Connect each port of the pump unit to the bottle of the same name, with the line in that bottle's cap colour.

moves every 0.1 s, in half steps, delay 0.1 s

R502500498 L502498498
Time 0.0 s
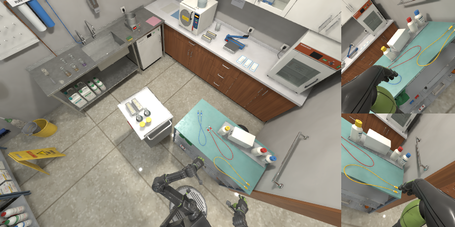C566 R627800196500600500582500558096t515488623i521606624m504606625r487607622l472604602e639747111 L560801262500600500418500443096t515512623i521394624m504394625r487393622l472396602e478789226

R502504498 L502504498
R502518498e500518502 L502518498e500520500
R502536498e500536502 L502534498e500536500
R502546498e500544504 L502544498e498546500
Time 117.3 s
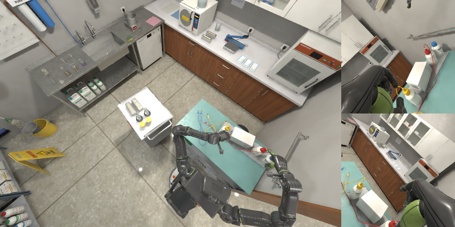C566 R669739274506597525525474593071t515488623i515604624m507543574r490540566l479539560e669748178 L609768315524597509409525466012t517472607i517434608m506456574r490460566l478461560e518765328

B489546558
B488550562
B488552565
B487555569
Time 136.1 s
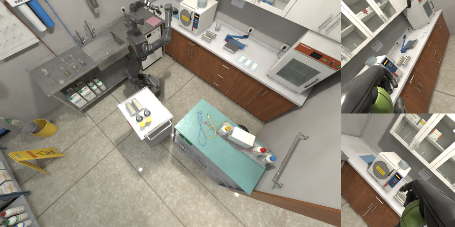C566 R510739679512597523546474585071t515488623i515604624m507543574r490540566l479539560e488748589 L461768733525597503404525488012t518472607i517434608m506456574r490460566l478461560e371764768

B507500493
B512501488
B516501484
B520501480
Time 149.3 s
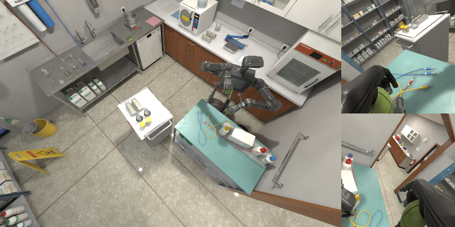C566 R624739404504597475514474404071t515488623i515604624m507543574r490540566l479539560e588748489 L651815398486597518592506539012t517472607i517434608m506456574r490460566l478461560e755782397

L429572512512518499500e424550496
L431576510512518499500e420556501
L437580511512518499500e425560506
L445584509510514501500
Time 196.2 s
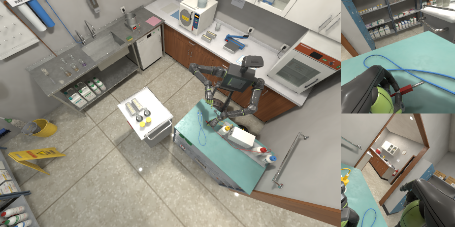C566 R604797407503582443505443418071t515488623i516606624m507543574r490540566l479539560e567786522 L616871381472593523564500577000t518463606i519447608m507455563r490457556l478458551e719811402

L505396486504492500500e505440492
L507396485504492498500i503513492e502446496
Re500498500 L510394479504490498500e502448498
L514402475506490499500e500454500
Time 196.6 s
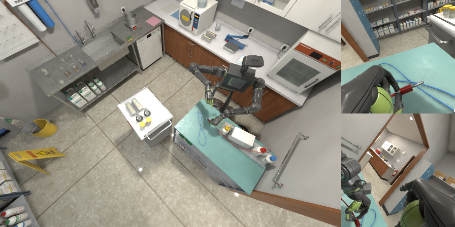C566 R604797407503582443505443418071t515488623i516606624m507543574r490540566l479539560e567786522 L617848378471593524558497581000t518463606i519447608m507455563r490457556l478458551e721798400

L519400465506490500500t501488494i502511493m500499499e504456500
L526406458506488499500t501492496i502507496l500500499e504456504
L535416445508480499500t501493497
L541426437512474499500i500507496
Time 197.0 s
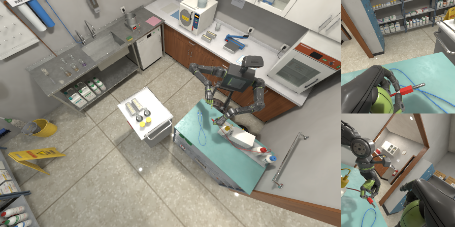C566 R604797407503582443505443418071t515488623i516606624m507543574r490540566l479539560e567786522 L621828369469592526550492586000t517463606i521447608m507455562r490457556l478458551e722788400

L548434432514472499500
L554444426514472497500
L564456429514472497500
R504498502 L572464436514470497500
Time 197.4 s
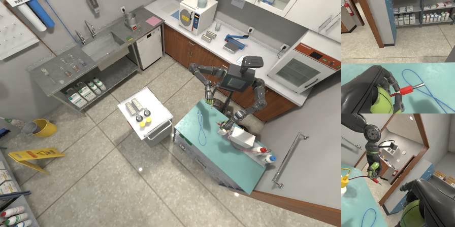C566 R604797407503582443505443418071t515488623i516606624m507543574r490540566l479539560e567786522 L632814354465589529531482593000t517464606i519447608m507454562r490457556l478458550e723782401

R514496503500498502500 L579474442514470497500
R528494504500494506500 L582480453514470499500e525484494
R548490504501488514500 L587490463514468497500e539486493
R566488505500484520500 L593496470516466497500e545492490
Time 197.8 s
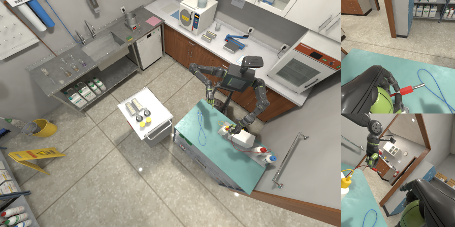C566 R607796407502582443509443418071t515488623i516606624m507543574r490540566l479539560e567786521 L649809342459586531509470595000t517464606i519447608m507454562r490457556l478458550e727778400

R578488508500480522500 L594502476516466497500
R584486509500478524500 L600506480516468497500
R586486509500478524500 L597512490516468497500
R588488509502478524500 L593514498516468497500
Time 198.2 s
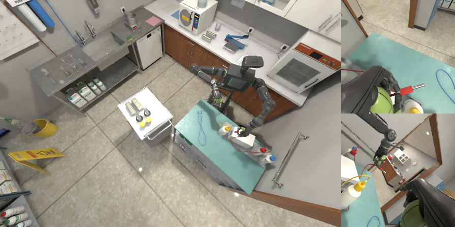C566 R624794409497582443532447422071t515488623i516606624m507543574r490540566l479539560e568781514 L670810337453583530484458589000t517464606i519447608m507454562r490457556l478458550e740778398

R584490505502478524500e516456447 L586516509516468497500
R580494501500478524500e521456446 L579518519516468497500e564502503
R576500498500478524500e523462444 L572520530516468497500e568502506
R571504496500478522500e525466444 L565522542518468499500t502491495i502509494e565506509
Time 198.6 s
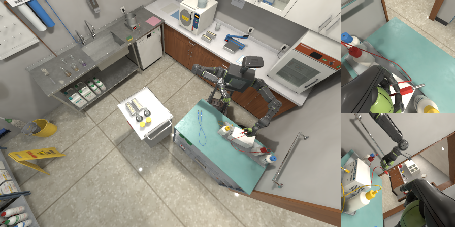C566 R642793409491581442554455428071t515488623i516606624m507543574r490540566l479539560e571772502 L687814339447580528462448577000t517464606i519447608m507454562r490457556l478458550e756779398

R565508491500478522500 L555528557518468498500t502489494i502510493
R561512485500478522500 L548530570518468498500t502488494i502511493
R558520479500482520500 L539530582516468497500t503487493i503513492
R559530471501486514500 L532532593516468497500t503486492i503514491
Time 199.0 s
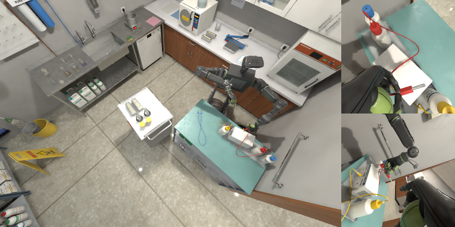C566 R656795406486579441572467439071t515488623i516606624m507543574r490540566l479539560e578765490 L699821352441577524444440557000t517463606i520447608m507454562r490457556l478458550e771781401

R555540460499492508500 L526534598516470497500e552508520
R550550450500496504500 L522536596518470499500t503485492
R539556445500498502500 L519544584518470499500
R529562442500498502500 L514552569516474497500
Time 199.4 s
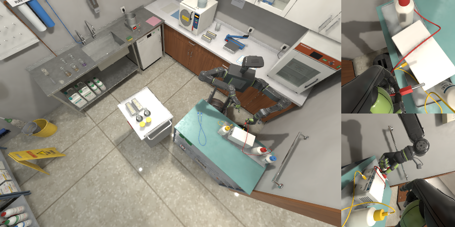C566 R668806396485579441577472443071t515488623i516606624m507543574r490540566l479539560e586765473 L705829372437575518432435534000t517463606i519447608m507455562r490457556l478458550e784784405

R521562442498498502500 L506552547508486499500
R515564441498498502500 L502552528504496500500
R513564439498498502500 L499552514
R515562441498498502500 L498552506
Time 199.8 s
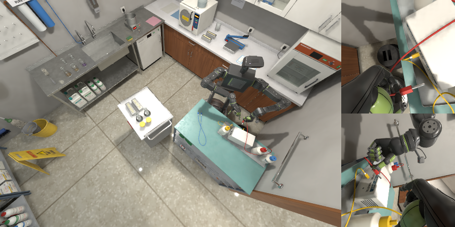C566 R673820382484579440578473444071t515488623i516606624m507543574r490540566l479539560e593774460 L706841381436575516429434524000t517463606i519447608m507455562r490457556l478458550e789789407

R513566443500498502500 L498554504e494516496
R510568447500498502500 L496554502e494514496
R503558460 L496552498
R498548474498498500500 L496552498
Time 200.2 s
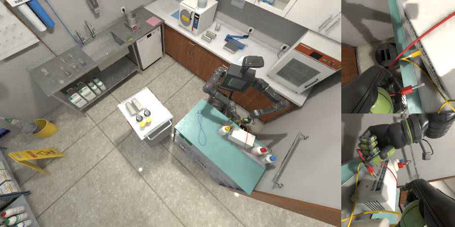C566 R676835369484579440579475445071t515488623i516606624m507543574r490540566l479539560e600784451 L706854381436575517429434524000t517463606i519447608m507455562r490457556l478458550e788792407

R493538483 L496548500
R491532493 L498542502
R494516498 L498524502
hold
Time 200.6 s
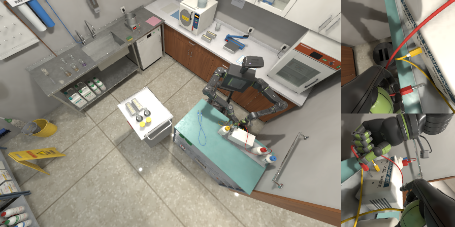C566 R675844365484578440580474445071t515488623i516606624m507543574r490540566l479539560e601792449 L705864380436575517429434524000t517463606i519447608m507455562r490457556l478458550e787797406

R500498504 L500498502
hold
hold
hold
R496498504 L496496504
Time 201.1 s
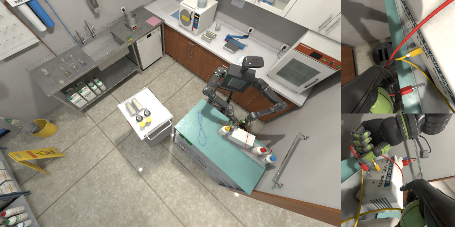C566 R675844365484578439580474445071t515488623i516606624m507543574r490540566l479539560e601793449 L705865380436575517429434524000t517463606i519447608m507455562r490457556l478458550e787798406

R494498503 L494496503
hold
hold
R500496504
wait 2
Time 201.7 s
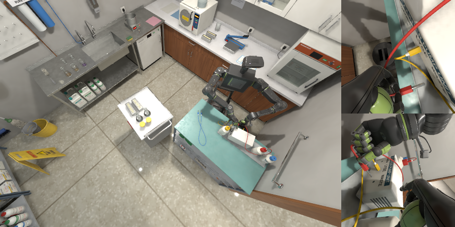C566 R674844366484578440580474445071t515488623i516606624m507543574r490540566l479539560e601793450 L705865380436575517429434524000t517463606i519447608m507455562r490457556l478458550e786798405

R498500502 L500502502
R496506500 L498508502
R496506500 L498510502
R498502502
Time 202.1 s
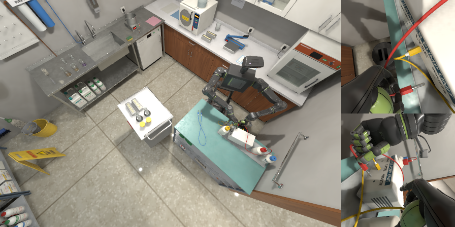C566 R674845365484578440580474445071t515488623i516606624m507543574r490540566l479539560e601793450 L705866380436575517429434524000t517463606i519447608m507455562r490457556l478458550e786798405

hold
hold
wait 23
L496496496
L495496490
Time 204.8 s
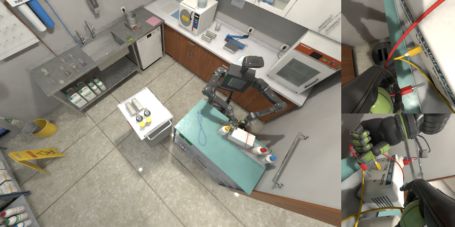C566 R674845365484578440580474445071t515488623i516606624m507543574r490540566l479539560e601794450 L705867380436575517429434524000t517463606i519447608m507455562r490457556l478458550e786799405

L493498487
L493498489
L495498494
hold
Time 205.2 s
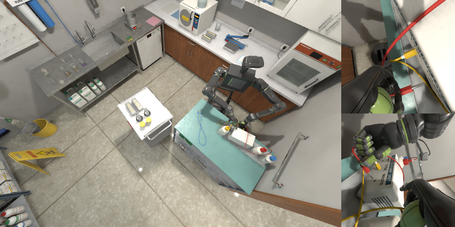C566 R674845365484578440580474445071t515488623i516606624m507543574r490540566l479539560e601794450 L704866377436575517429434524000t517463606i519447608m507455562r490457556l478458550e784799404

hold
hold
hold
hold
L500496502
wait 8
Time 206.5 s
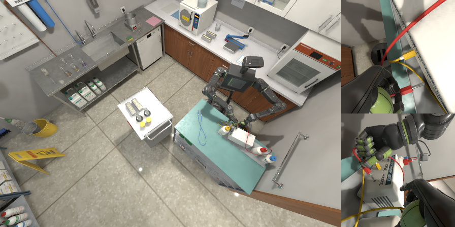C566 R674845365484578440580474445071t515488623i516606624m507543574r490540566l479539560e601794450 L703866376436575517429434524000t517463606i519447608m507455562r490457556l478458550e784799404

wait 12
L498498502
R500500504 L496498498
R500504502 L495496494
R500506502 L493496491
R500508504 L493496491
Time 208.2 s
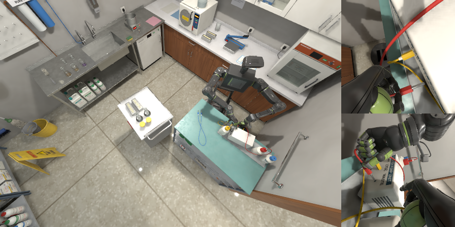C566 R674846365484578440580474445071t515488623i516606624m507543574r490540566l479539560e601794450 L703866375436575517429434524000t517463606i519447608m507455562r490457556l478458550e783799404

R498508504 L493498491
R498510504 L491498489
R498514504 L491496489
R498516506 L491496489e485492493
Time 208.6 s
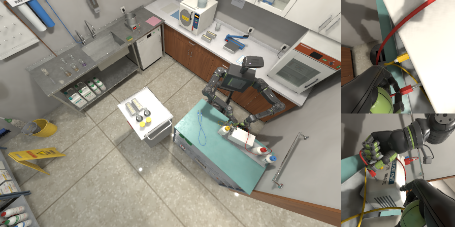C566 R674848365484578439580474445072t515488623i515606624m507543574r490540566l479539560e601796450 L701866373436575517429434524000t517463606i519447608m507455562r490457556l478458550e781799403

R497518508 L491498489e488496495
R497520508i502497501 L491496487e488500495
R498520506i504496502 L493496487
Ri506493503 L493496491
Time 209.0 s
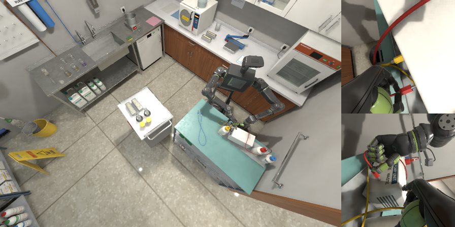C566 R674850366485577438579472446074t515488623i511610621m507543574r490540566l479539560e600799450 L700866371436575517429434524000t516463606i519447608m507455562r490457556l478458550e779798402

Ri508491504
Ri508490505
Ri509489505
Ri509488506
Ri510487505
Ri510486506
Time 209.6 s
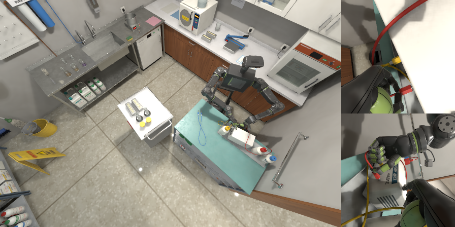C566 R674850366485577438579471446074t515488623i512610621m507543574r490540566l479539560e600800450 L700866370436575517429434524000t516463606i519447608m507455562r490457556l478458550e778798402

Ri510485506
L495496494
Ri509485505 L493496491
Ri509485505 L489494487
R498520506i509484505 L487494485
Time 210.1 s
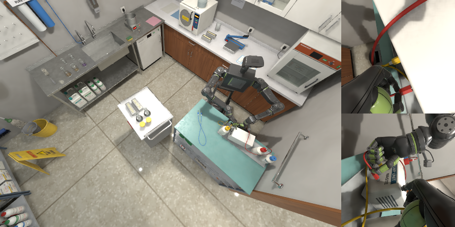C566 R674850366486577437579471446073t515488623i514608622m507543574r490540566l479539560e600800450 L700867370436575517429434523000t516463606i519447608m507455562r490457556l478458550e778799401

Ri510483505 L485494483
L484494479
L482492476
Ri509482505 L482494476
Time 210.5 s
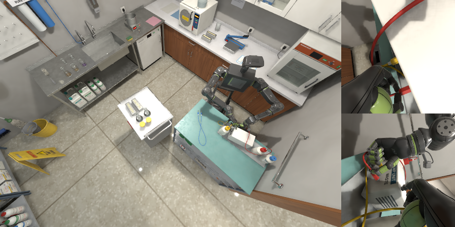C566 R674849366485576437578471445072t515488623i514608623m507543574r490540566l479539560e600801450 L699867369436575517428434523000t516462606i519447608m507455562r490457556l478458550e777799401

Ri510482505 L485494483
Ri510483505
hold
hold
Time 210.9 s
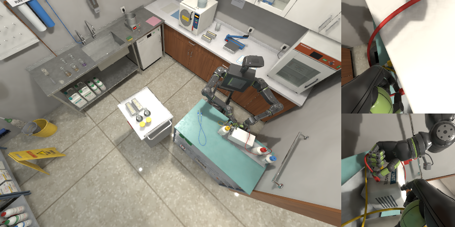C566 R674849366485576437578470445072t515488623i515608623m507543574r490540566l479539560e600801450 L698867367436575517428434523000t516462606i519447608m507455562r490457556l478458550e775799400

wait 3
L485492485
L483492483
L484494481
L482494478
hold
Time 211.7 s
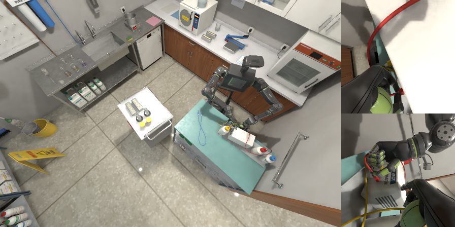C566 R674849366485576437578470445072t515488623i515608623m507543574r490540566l479539560e600801450 L698867367437575517428434523000t516462606i519446608m507455562r490457556l478458550e775799400

hold
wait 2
L480494474
L478494472
hold
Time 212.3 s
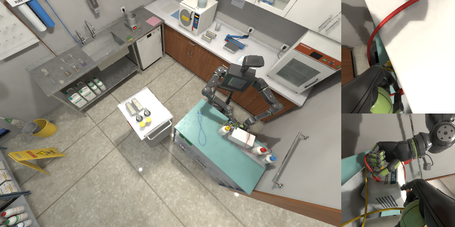C566 R674849366485576437578471445072t515488623i515608623m507543574r490540566l479539560e600801450 L698867367437575518428434523000t516462606i519446608m507455562r490457556l478458550e774799400

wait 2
L480494472
L484494479
L485494483
L485494485
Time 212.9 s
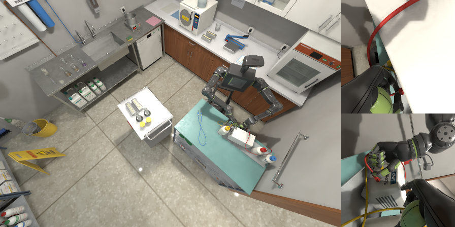C566 R674849366485576437578471445072t515488623i515608623m507543574r490540566l479539560e600801450 L698867367437575517428434523000t516462606i519446608m507455562r490457556l478458550e774799400

hold
hold
hold
Ri508483505 L489494489
L494494496
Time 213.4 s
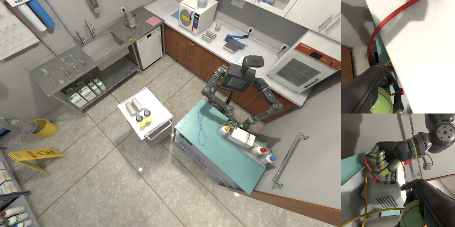C566 R674849366485576437578470445072t515488623i516608623m507543574r490540566l479539560e599801450 L698867367437575517428434523000t516462606i519446608m507455562r490457556l478458550e775799400

L498494502
Ri508483505 L501496508
L501496508
hold
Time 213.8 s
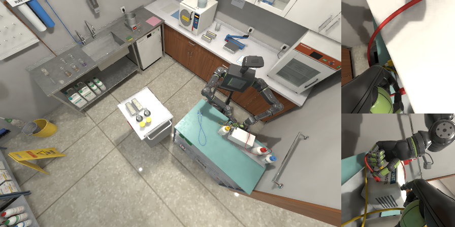C566 R673849366486577437579470446073t515488623i516608623m507543574r490540566l479539560e599801451 L698866368436575516429434524000t516462606i519446608m507455562r490457556l478458550e777799401

hold
hold
hold
hold
hold
Ri507484505
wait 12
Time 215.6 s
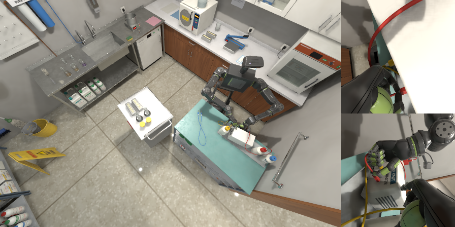C566 R674849366486576437579470446072t515488623i516608623m507543574r490540566l479539560e599801451 L699866368436575517429434524000t517462607i519447608m507455562r490457556l478458550e777799401

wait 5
Ri506484504
Lt502486491
R498516506 Lt502490494i502509494m500501503r500501501l500501501
R498510506i507484505 Lt501500499i500498498m499502507r500502506l501502505
R498496506 Lt501508501i499489500l500501506
R497482508 Lt500510500i498488500m500501508r500502507l501502507
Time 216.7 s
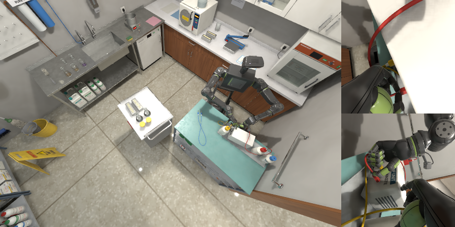C566 R674849366486577438579471446072t515488623i516606623m507543574r490540566l479539560e599800450 L699866368436575517429434524000t517463607i519446608m507456565r490458558l478459552e777799401

R499470510 Lt500509500i499490500r500501505
R503462510 Lt500504500i500497500m500500504r500501503
R512450519i498502499 Lt500501500r500500502l500500501
R526444530i494511497 Lt500499500i500501500
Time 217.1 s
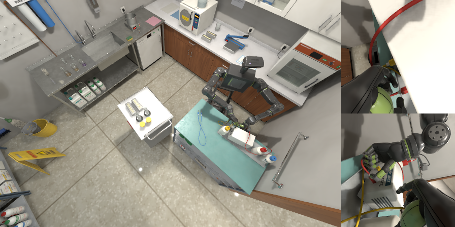C566 R674843367484578439579473445065t515488623i522592628m507543574r490540566l479539560e600793450 L699866368436575517429434524012t518473607i518434608m506457573r490460565l479461559e777799401

R535446539i494512496 L504494502
R539454543i496509497 L508490503
R529468535e512470497 L514482503
R518478524 L520474504
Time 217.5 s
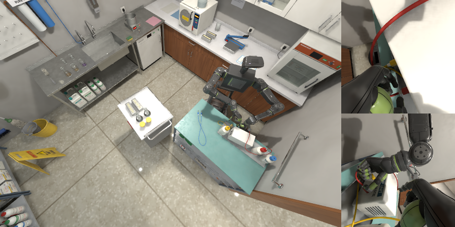C566 R681832374484578439580474445071t515488623i516604624m507543574r490540566l479539560e601785450 L700865368436575517429434524011t518472607i518434608m506457574r490460566l479461560e778799401

R507488513 L523464508
R501496506 L527454514
L528440530e531474517
L526430544e534466521
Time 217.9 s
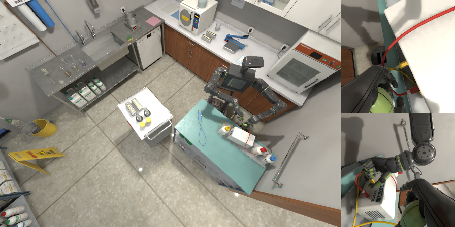C566 R684830377484578440580474445072t515488623i515606623m507543574r490540566l479539560e603782450 L705858370436575517429434524011t518472607i518435608m506457574r490460566l479461560e784796404

L524430550e536474523
L520438548
L513454533
L508472521
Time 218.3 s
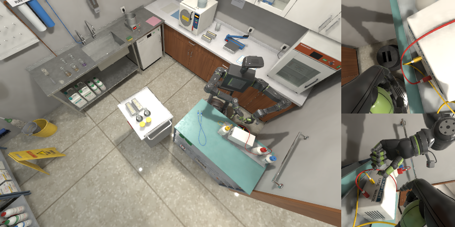C566 R684830377484578440580474445072t515488623i515606623m507543574r490540566l479539560e603782450 L710844379436575516429434524011t518472607i518435608m506457574r490460566l479461560e792790409

L501484512
hold
hold
hold
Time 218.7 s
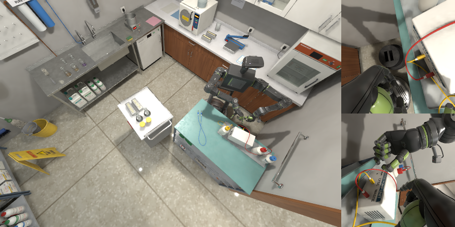C566 R684830377484578440580474445072t515488623i515606623m507543574r490540566l479539560e603782450 L711840382436575517429434524011t518472607i518435608m506457574r490460566l479461560e793789410

hold
L500498502
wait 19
R491488507500502498500
R481476514500504496500
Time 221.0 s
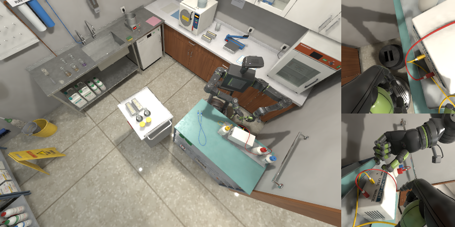C566 R683830377484578440580474445072t515488623i515606623m507543574r490540566l479539560e603782450 L711840382436575517429434524011t518472607i518435608m506457574r490460566l479461560e793789410

R464456525499508492500
R449442534499510488500
R439430539499512486500
R434424541501512486500 L498498504
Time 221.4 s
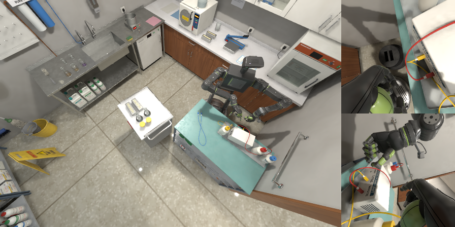C566 R675819383486579440574468441072t515488623i515606623m507543574r490540566l479539560e595778456 L711840382436575517429434524011t518472607i518435608m506457574r490460566l479461560e793789410

R434424541501514486500 L489498507498504500500
R434424543499514486500 L479498510496510502500
R428428542499514486500 L458498519492518503500
R422434542501514484500 L438498525490524503500
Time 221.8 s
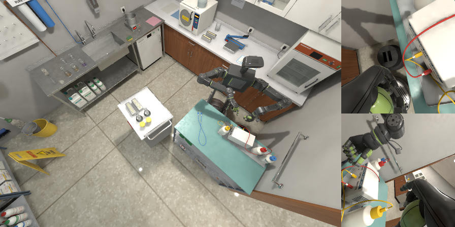C566 R660803392489580441563460434072t515488623i515606623m507543574r490540566l479539560e584772472 L708840383436575519431434529011t518472607i518435608m506457574r490460566l479461560e792789409

R416442541501514484500 L425498532488530505500
R410450541499516484500 L417498533487532507500e450490474
R408460541499516482500 L415500533487534507500
R405470538500518480500e468522592 L415498533485534507500
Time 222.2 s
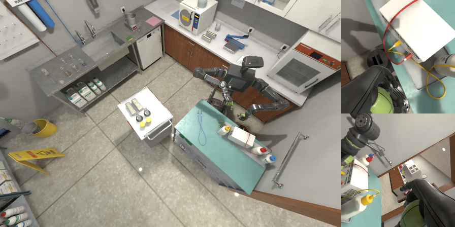C566 R641791400492581442550453427072t515488623i515606623m507543574r490540566l479539560e574772491 L691840390438574526443435550011t518472607i518435608m506457574r490460566l479461560e782788404

R399482536499518482500 L417498533485534507500
R397492534499518482500 L417498529487534507500
R399506530502518480500 L420500525488532505500
R400512526501518482500 L422498524487532507500
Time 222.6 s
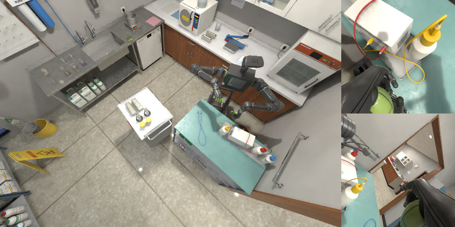C566 R619788407497582443532447422072t515488623i515606623m507543574r490540566l479539560e568779511 L672840396443575534461439569011t518472607i518435608m506457574r490460566l479461560e768787398

R402518524499516484500 L432498520487534507500
R404524522499516484500 L445498515487534507500
R408524520499516484500 L457498512485534507500
R420522519501512486500 L465498509485532507500e476502498
